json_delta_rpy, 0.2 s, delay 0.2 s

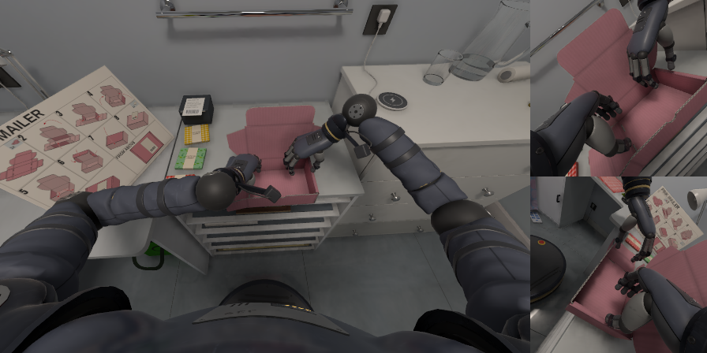R 490 -89 874, 1 -1 -100, -15 99 -1, 49, tips 16 15 124, 22 79 126, 4 78 125, -13 78 122, -27 79 110. L 443 56 878, 22 -10 -97, -96 14 -23, 50, tips 15 -14 124, 21 -79 126, 4 -79 125, -12 -80 122, -28 -82 109. Base. Camera 122 5 1355, 57 3 -82, 6 -100 0

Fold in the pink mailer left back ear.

{"right": {"position": {"x": -1.6, "y": 8.9, "z": -20.9}, "rotation": {"roll": -1.4, "pitch": -0.5, "yaw": -3.3}, "grip": 0.52}, "left": {"position": {"x": 13.4, "y": 33.3, "z": -12.6}, "rotation": {"roll": 0.3, "pitch": 0.9, "yaw": 0.8}}}
